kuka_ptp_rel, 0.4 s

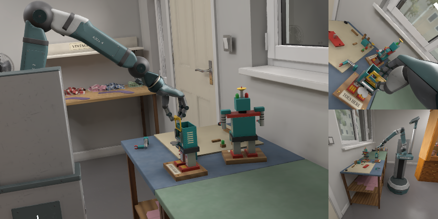R joints 87 6 122 11 1, 104 -498 220, 1 -6 -100, 5 -100 6, 13, tips 15 32 124, 24 60 125, 6 60 125. Torso joints 555. Base. Camera -1214 -157 557, 95 -22 -22, -24 -97 -8

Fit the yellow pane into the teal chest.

PTP_REL {A1 -0.03, A2 0.71, A3 0.08, A4 -0.76, A5 0.02}
GRIP(0.0)
